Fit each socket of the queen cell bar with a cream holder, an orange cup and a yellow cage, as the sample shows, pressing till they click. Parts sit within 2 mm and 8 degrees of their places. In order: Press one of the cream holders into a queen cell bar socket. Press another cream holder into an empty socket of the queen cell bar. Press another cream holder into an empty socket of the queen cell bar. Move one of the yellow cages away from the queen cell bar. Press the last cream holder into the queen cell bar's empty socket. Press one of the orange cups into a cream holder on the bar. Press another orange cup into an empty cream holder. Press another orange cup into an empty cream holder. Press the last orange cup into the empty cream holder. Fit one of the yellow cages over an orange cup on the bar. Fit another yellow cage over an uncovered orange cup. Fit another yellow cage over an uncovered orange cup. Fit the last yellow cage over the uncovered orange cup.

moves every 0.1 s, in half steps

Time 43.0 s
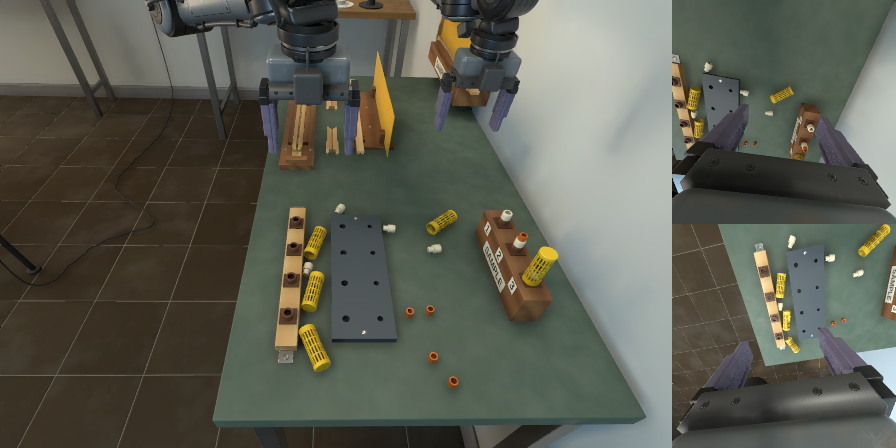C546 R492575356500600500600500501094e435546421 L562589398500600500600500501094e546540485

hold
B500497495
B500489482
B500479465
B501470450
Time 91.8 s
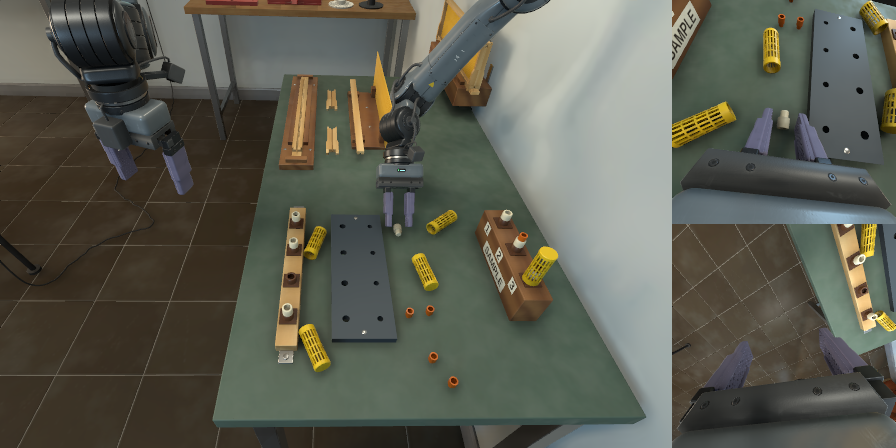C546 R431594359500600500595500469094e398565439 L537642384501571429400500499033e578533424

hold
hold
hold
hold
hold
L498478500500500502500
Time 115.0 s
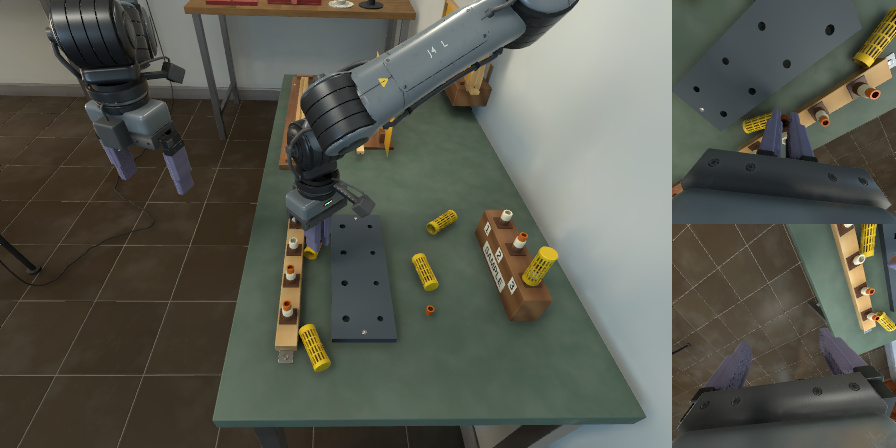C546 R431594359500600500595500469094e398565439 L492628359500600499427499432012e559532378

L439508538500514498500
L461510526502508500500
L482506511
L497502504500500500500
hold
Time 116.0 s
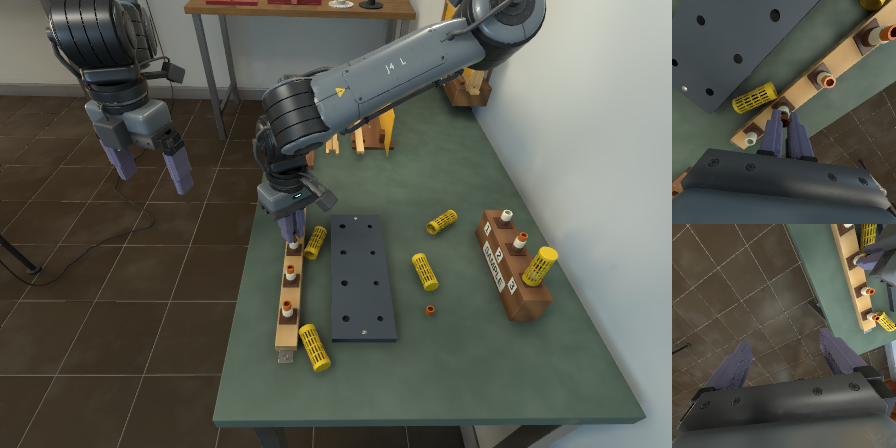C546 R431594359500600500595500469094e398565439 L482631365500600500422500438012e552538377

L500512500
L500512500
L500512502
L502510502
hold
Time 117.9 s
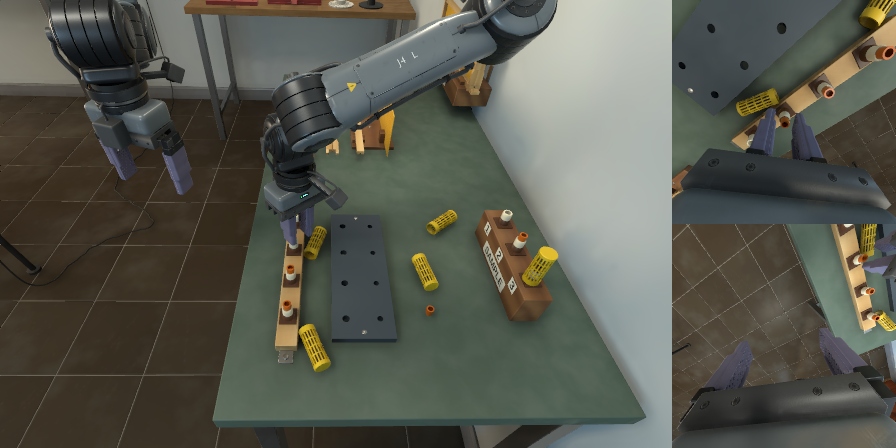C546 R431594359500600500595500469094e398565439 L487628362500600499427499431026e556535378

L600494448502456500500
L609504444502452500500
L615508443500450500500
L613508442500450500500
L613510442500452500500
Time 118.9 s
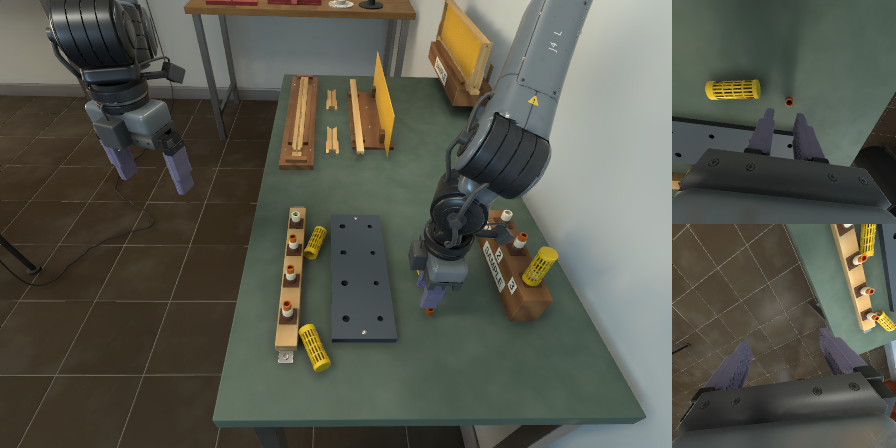C546 R431594359500600500595500469094e398565439 L543634334500600500500500400029e573519384

L515516493
hold
L502500500
hold
L500502500
L500508500
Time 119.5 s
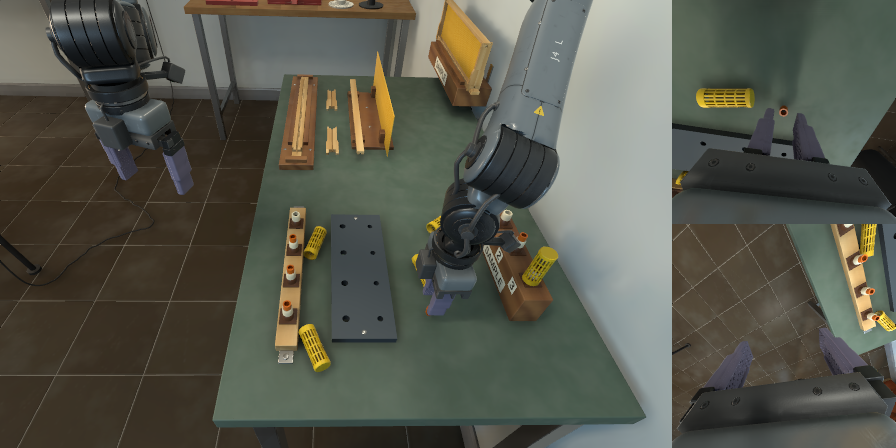C546 R431594359500600500595500469094e398565439 L545636333500600500501500400029e572521384

L500518500498500498500
L500528500
L500532502500500500471
L500524500
L500514500
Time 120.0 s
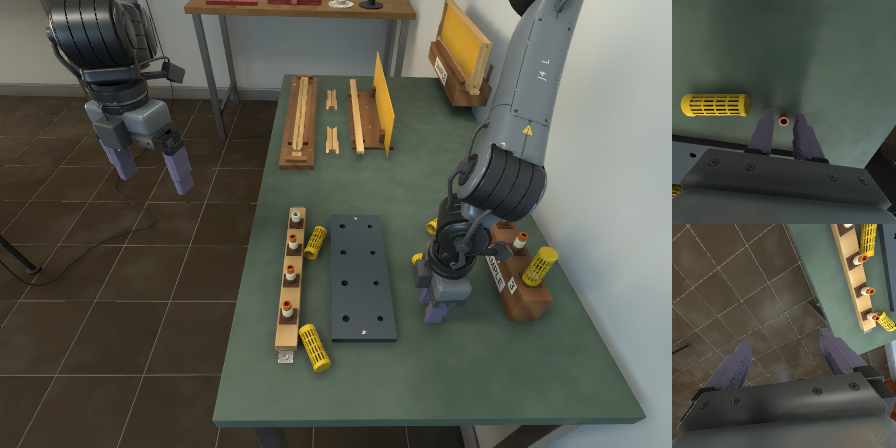C546 R431594359500600500595500469094e398565439 L545643333501600500501500400029e569525383

L500506500
hold
hold
hold
hold
hold
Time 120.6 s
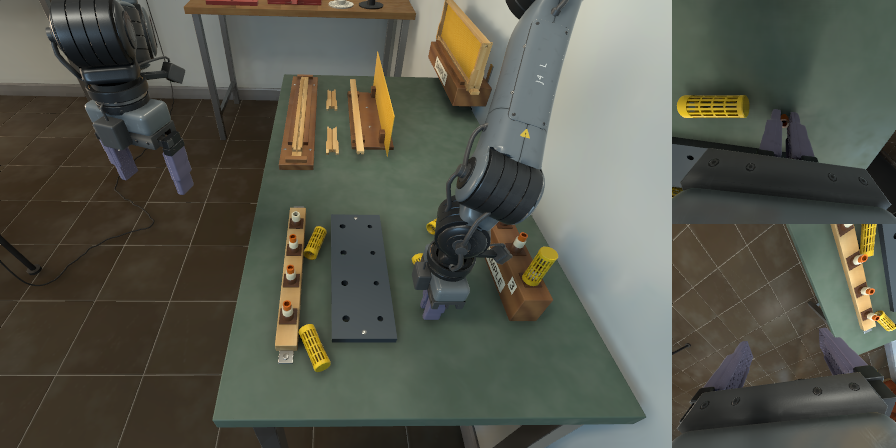C546 R431594359500600500595500469094e398565439 L545644333501600500501500400012e569525383

L498476502500502500500
L491450507500504500500
L474440522500512500500
L451442540500522500500
L427458559500532500500
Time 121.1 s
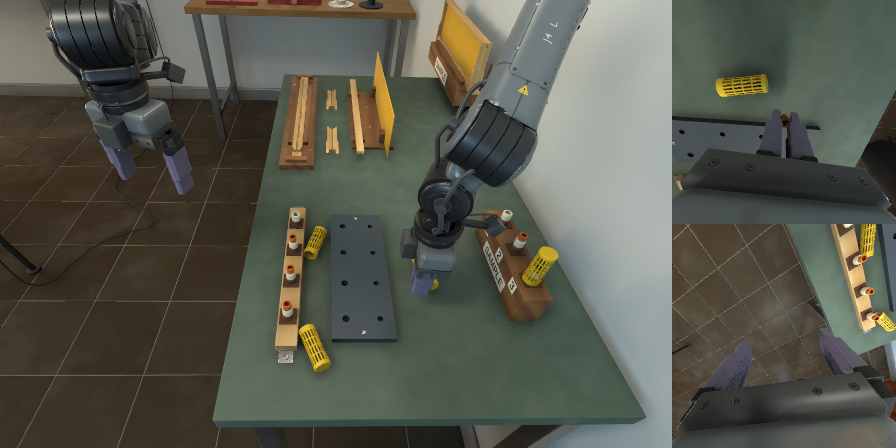C546 R431594359500600500595500469094e398565439 L537631339501600499488499401012e575518385

L413478570500538500500
L404492577502542500500
L401496580502544500500
L399494580500544500500
L399494580500542500500
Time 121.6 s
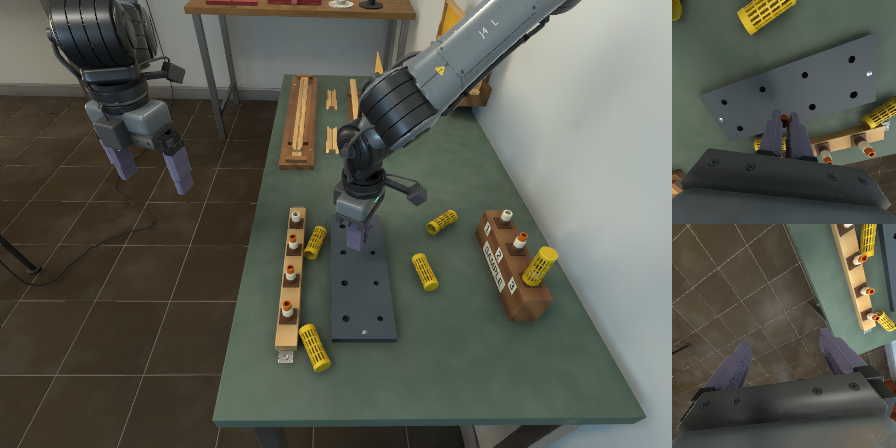C546 R431594359500600500595500469094e398565439 L510628361501600499450499414012e572522385

L399496578500542500500
L401496578502540500500e448552483
L408500574502536500500
L420506563500530500500
L441510549500520500500
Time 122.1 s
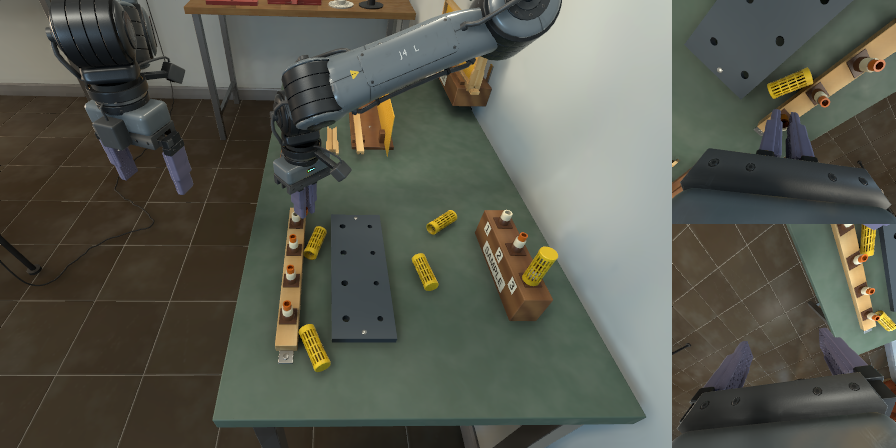C546 R431594359500600500595500469094e398565439 L485628381500600499424499435012e559537382

L462510532500510500500
L484506513
L495502503
hold
hold
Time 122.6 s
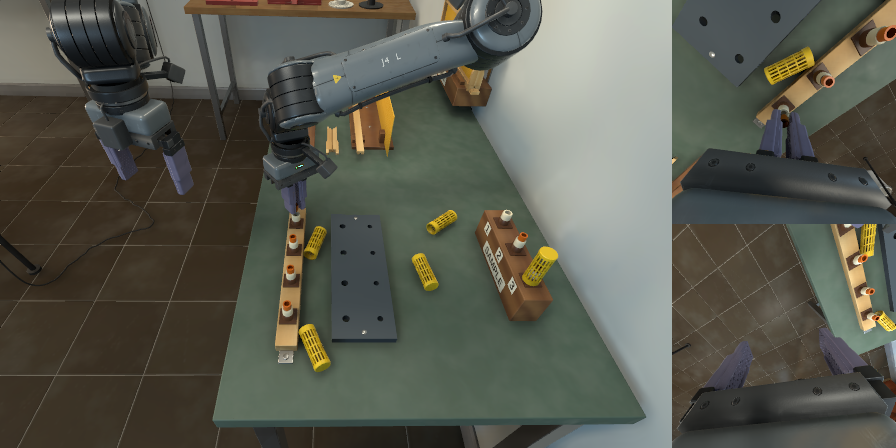C546 R431594359500600500595500469094e398565439 L482629384500600499422500437012e554541382

L500504500
L500506500
L500510500
L500512500
L500512500
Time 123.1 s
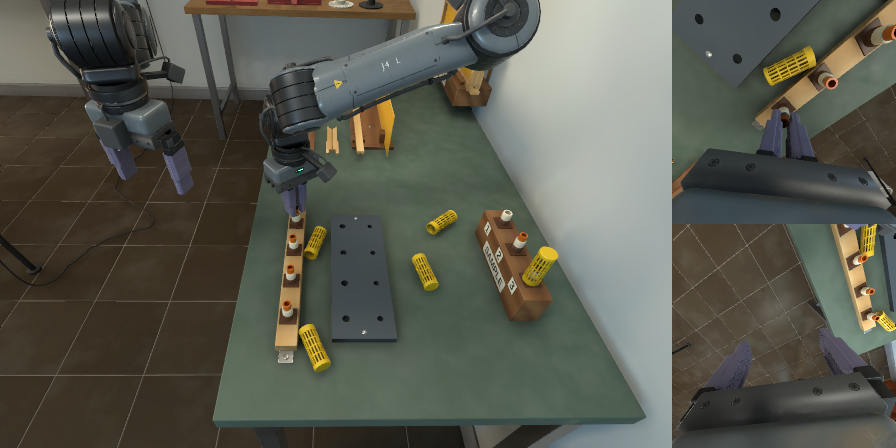C546 R431594359500600500595500469094e398565439 L482632384500600499422500437012e554541383

L500512500
L502512502
L502508502
L502504502
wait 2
L500502500
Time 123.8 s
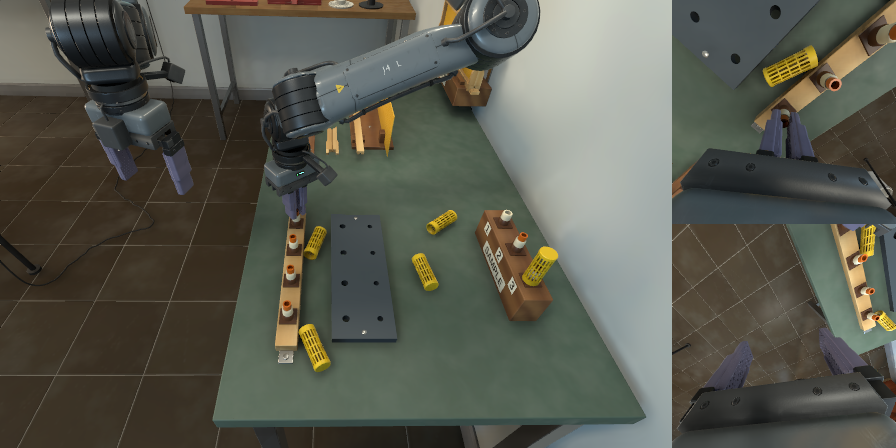C546 R431594359500600500595500469094e398565439 L482633384500600499422499437012e554542383

L500500500500502500513
hold
L500500500500500500500
hold
hold
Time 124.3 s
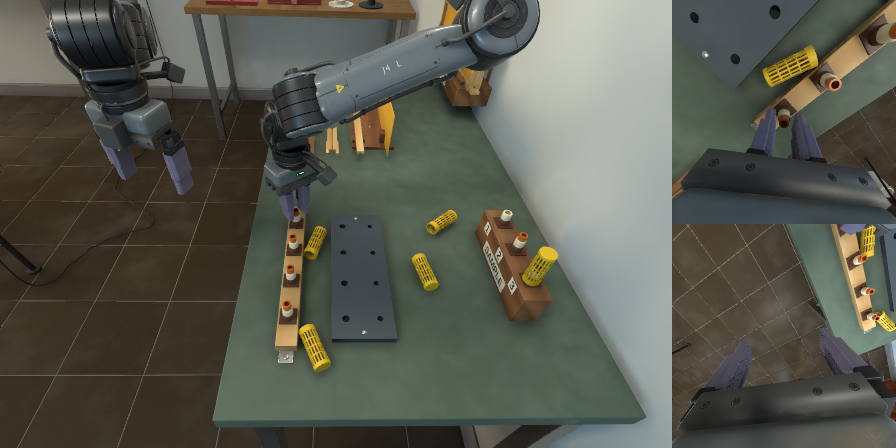C546 R431594359500600500595500469094e398565439 L482633384500600499422499438025e554542383

hold
L500496500
L500474500500502500500
L502452498500508500500
L505444493500528500500e499472467
L508446489500550498540e497456447
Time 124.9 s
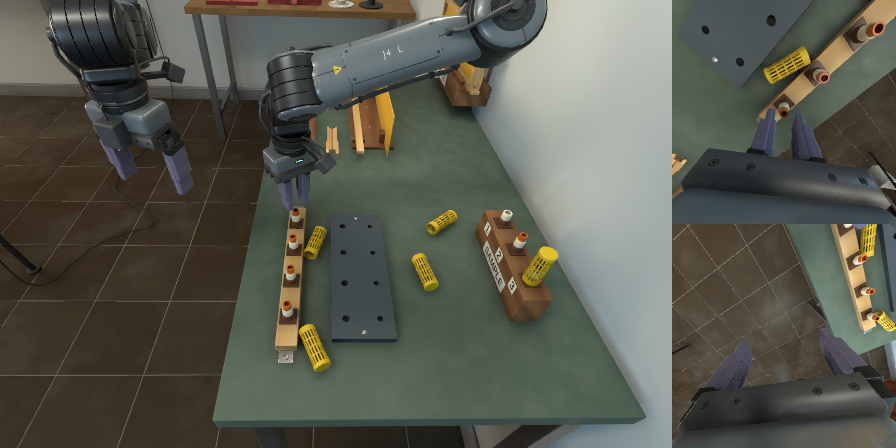C546 R431594359500600500595500469094e398565439 L482625383500600499416499446025e555538380

L510464490500562498540e497450447
L510486490502564498540e502464466
L510500490502564498540e506482487
L510506490500564500540e507486495
L510508490500564500535
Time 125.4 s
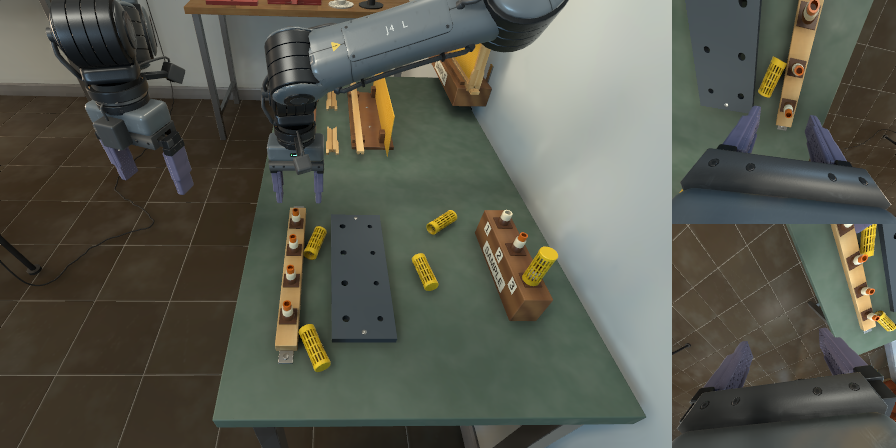C546 R431594359500600500595500469094e398565439 L485620380500600499400500505071e555530372

L510508488500564500500
L508506487500564500500
L510506490502566500500
L510506490502566500500
L510506488500564500500
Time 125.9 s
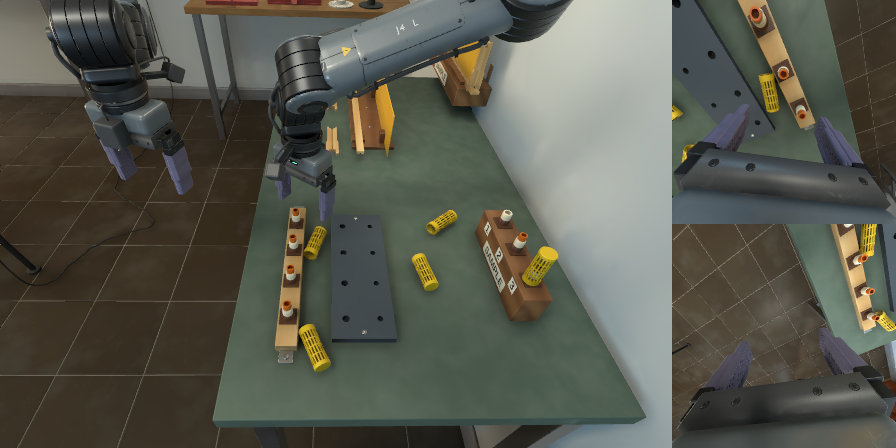C546 R431594359500600500595500469094e398565439 L488622377500600500422500562092e557526371

L510506488500564500500
L512508490500564500500
L510514488500564500500
L510520488500564500500
L510530488500560500500
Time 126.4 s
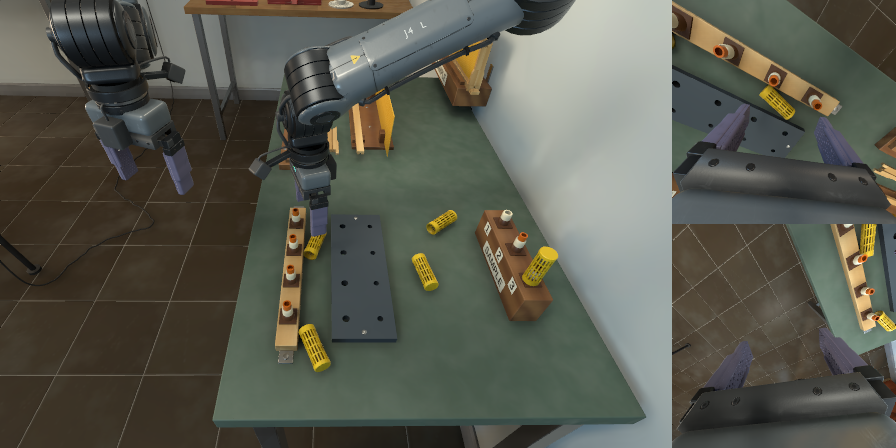C546 R431594359500600500595500469094e398565439 L490625374500600500467500594092e558524370

L510538490500552500500
L507540493500534500500
L505536495500518500500
L502522498500510500500
hold
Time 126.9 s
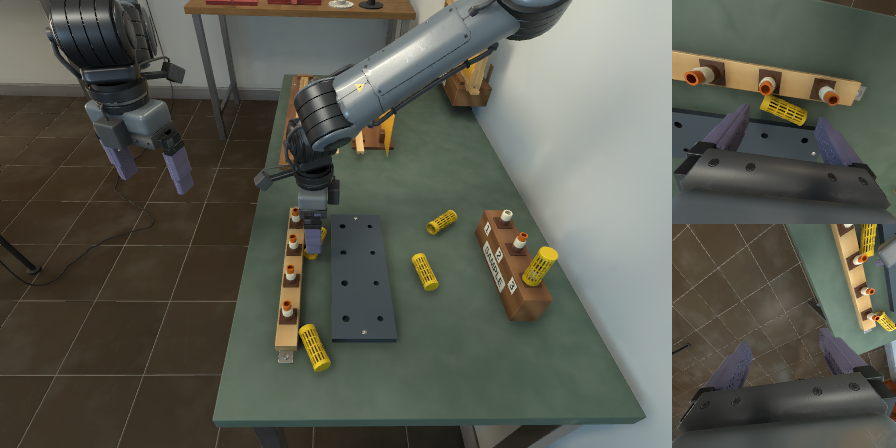C546 R431594359500600500595500469094e398565439 L492635372501600500502500600092e557526371

hold
L500508498500498502500
L502518498
L502528502500500502500
L500532502
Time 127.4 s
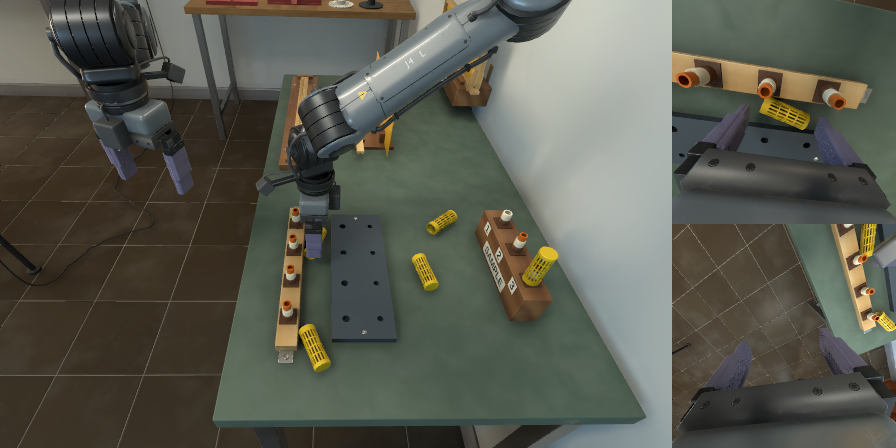C546 R431594359500600500595500469094e398565439 L493639372499600500502500600092e557527371

L500530502
L500524500500500500460
L500518500500500500460
L498512500500500500460
hold
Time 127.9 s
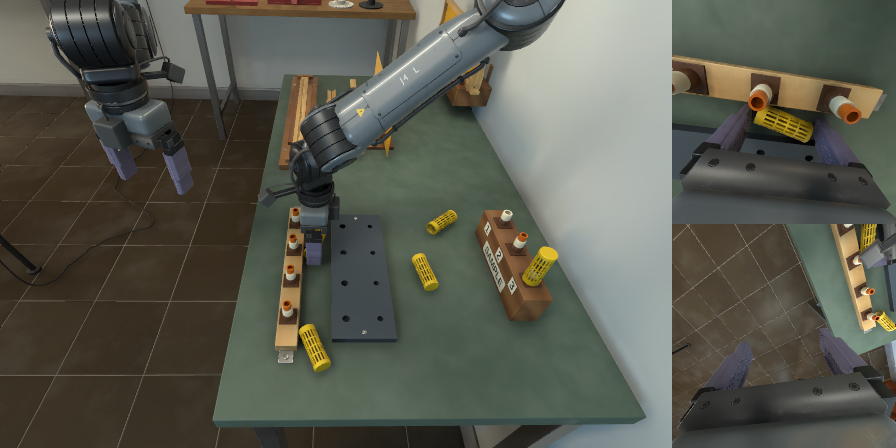C546 R431594359500600500595500469094e398565439 L492645372499600500502500600079e555530372

L500500500500500500460
L500500500500500500490
L500500500500500500490
L500500500500500500490
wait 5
L502476500
L508450501500496500500
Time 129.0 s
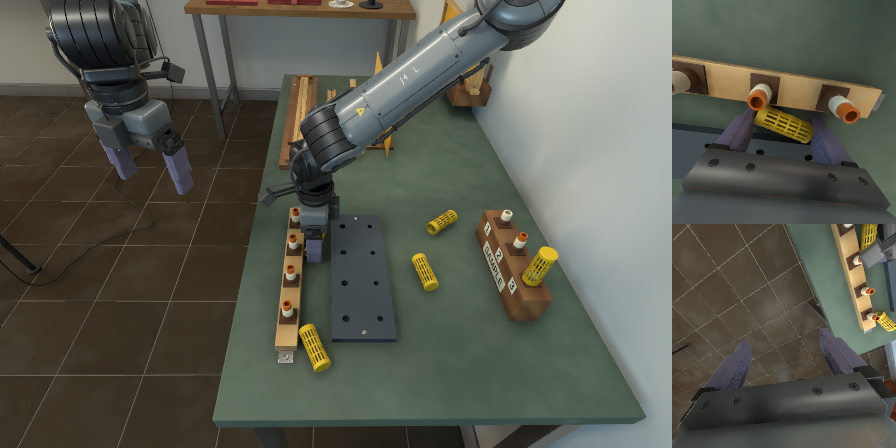C546 R431594359500600500595500469094e398565439 L492643372499600500502500600074e555529372

L528440505498488500500
L547444510500480498500
L564464515500472498500
L578486517500466500500
L597498525500458500500
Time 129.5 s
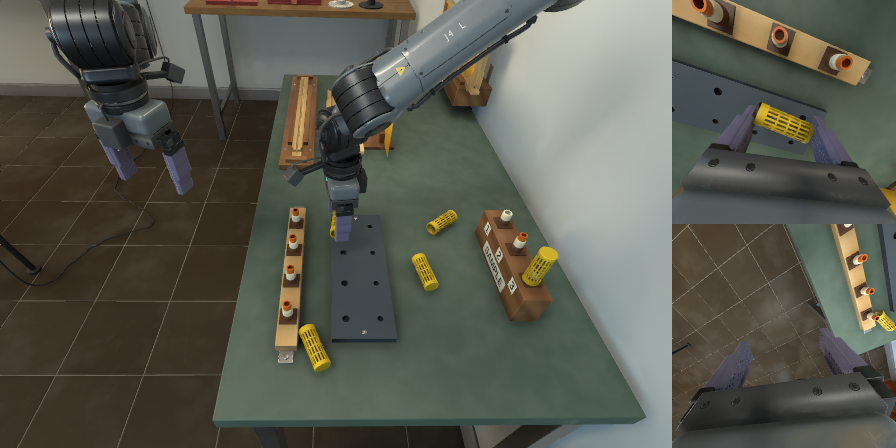C546 R431594359500600500595500469094e398565439 L504631374500600499484501599074e569518378

L611502527500452500500
L607502524500454500500
L596506522500460502500
L582524520500466502500
L570540516500474500500
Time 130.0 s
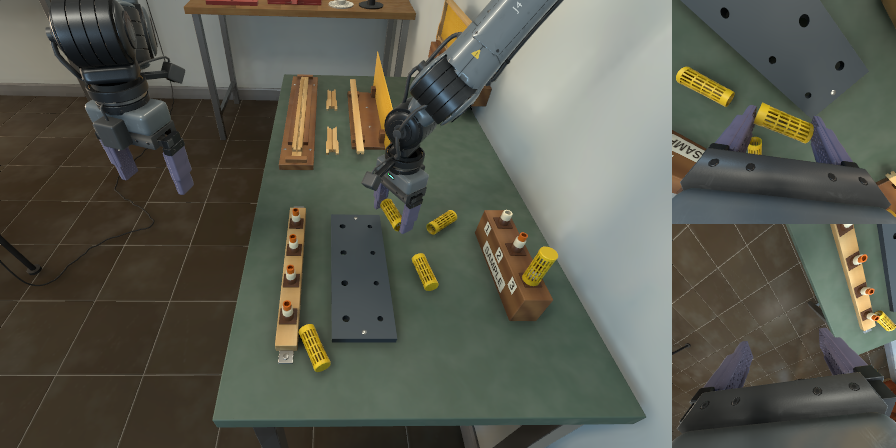C546 R431594359500600500595500469094e398565439 L534634382500600500443500582074e582505390

L547544510500484500500
L527540507
L511532504500498498500
L502524500
L498518500500500500500
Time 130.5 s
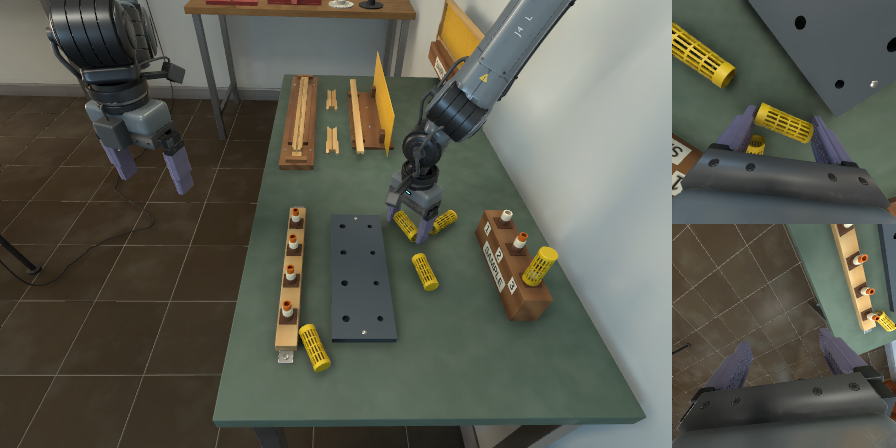C546 R431594359500600500595500469094e398565439 L542644383500600500436500577074e581509390

L500512500
hold
hold
L500502500500500500513
hold
hold
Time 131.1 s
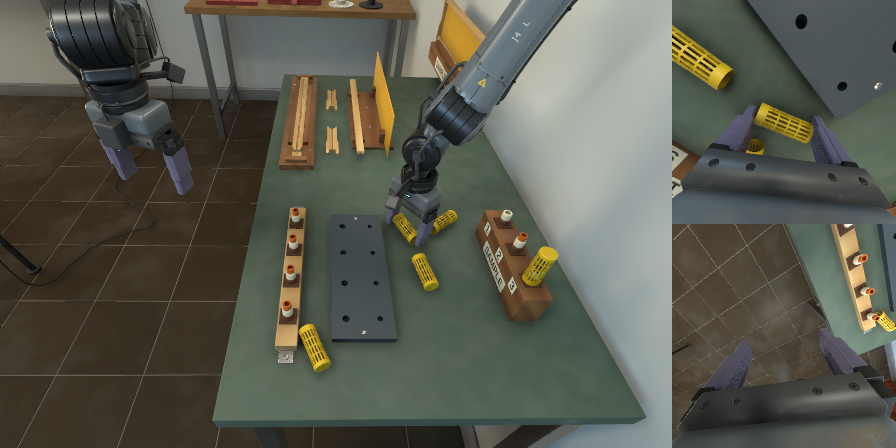C546 R431594359500600500595500469094e398565439 L542645383500600500436500577075e581510390

hold
L500496502
L500478500498498500500
L500456500496492499460
L500448500490474496460
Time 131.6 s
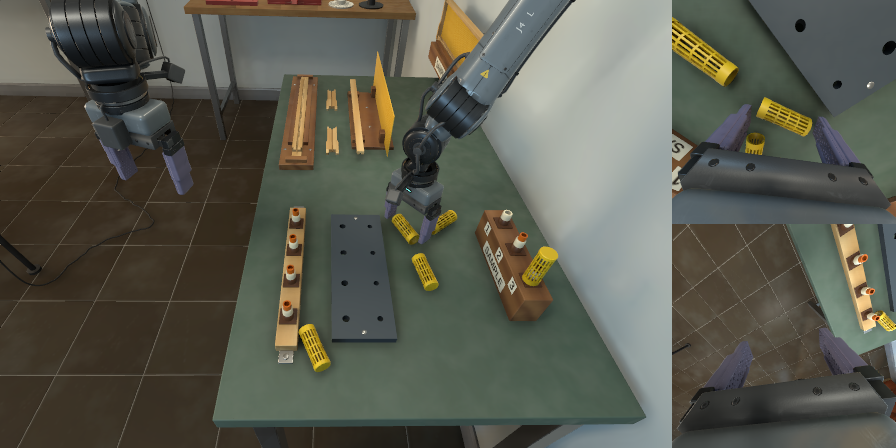C546 R431594359500600500595500469094e398565439 L542640384500600498434502575087e583506392

L500450500483456495460
L500470502478448496500
L500488502476446498500
L498496502476444500470
L498498500475444502500
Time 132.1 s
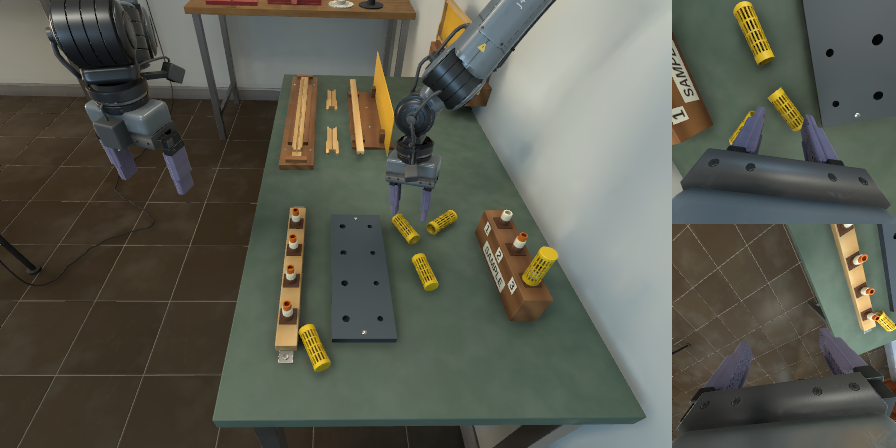C546 R431594359500600500595500469094e398565439 L541633384509598480407515534047e585503395

L500498502473446503500
L500498502473446505500
L500498502472448509500
L500498500472452509500
L502502502474458510500e486542502
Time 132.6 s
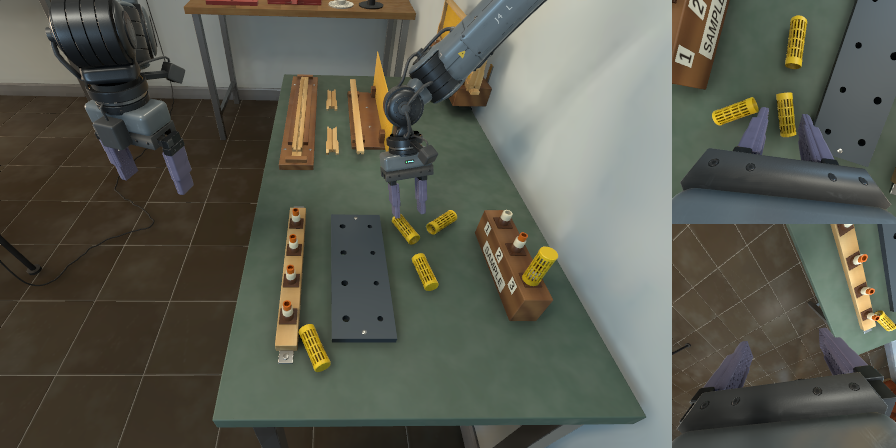C546 R431594359500600500595500469094e398565439 L541632384517591463402510480043e584510397

L500504500478466508500
L498506498483476507500
L500508500487484504500
L500504500493492503500
hold
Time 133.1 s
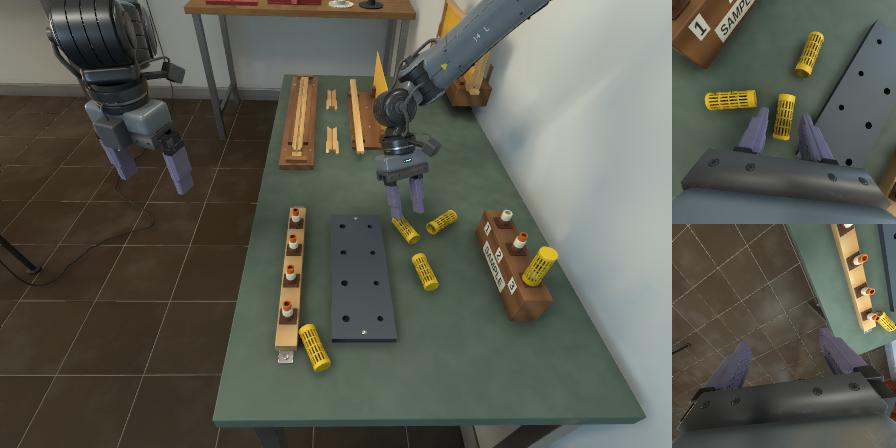C546 R431594359500600500595500469094e398565439 L541634385520587454409500459043e581518398

hold
hold
L496508497500498500500
L495518495
L494526497
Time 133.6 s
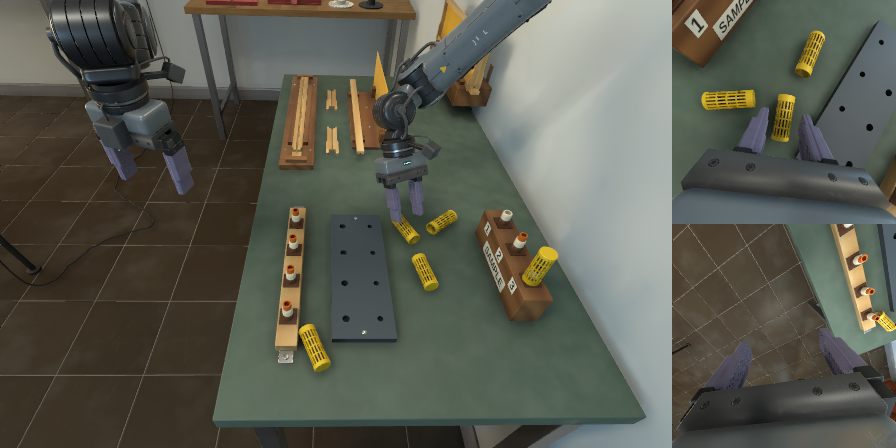C546 R431594359500600500595500469094e398565439 L541636384521586454409500458043e580520398

L498532500
L500530500
L500524500500500500460
L500518500500500500460
L500512500500500500460
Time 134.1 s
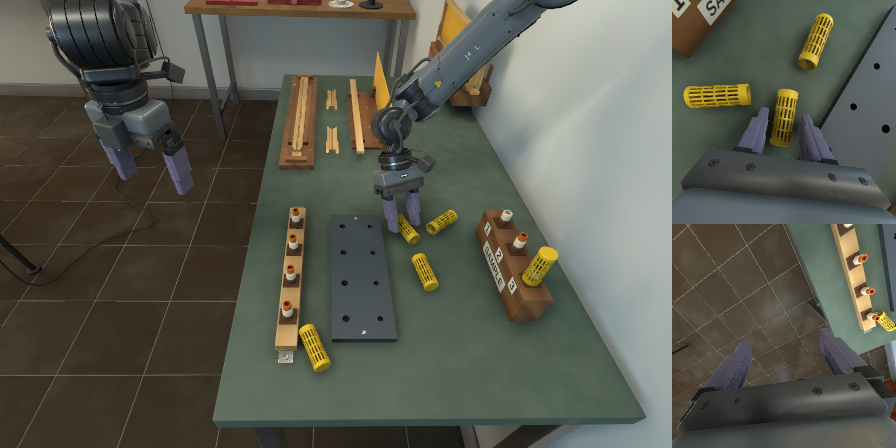C546 R431594359500600500595500469094e398565439 L541643384521586454409500458043e577525398

hold
hold
L500500500500500500465
hold
hold
hold
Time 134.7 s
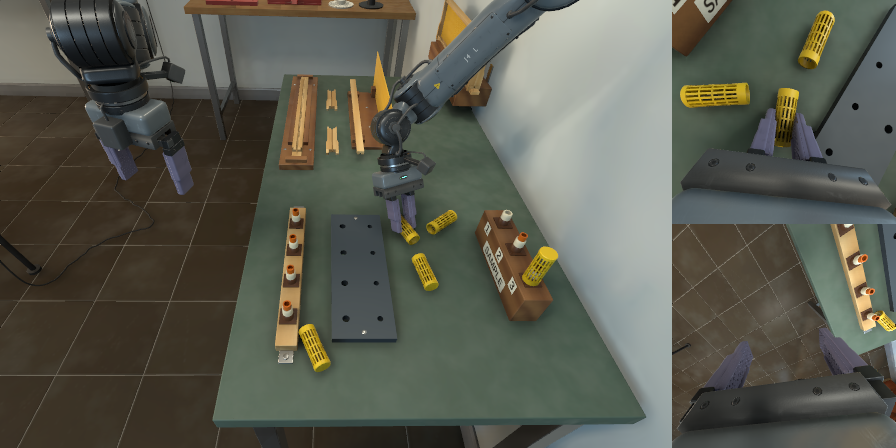C546 R431594359500600500595500469094e398565439 L541644384521586454409500458025e577525398

L496476501502500502500
L490452500503498509500
L474440498506492523500
L454440498514488539500
L439454500520486548500
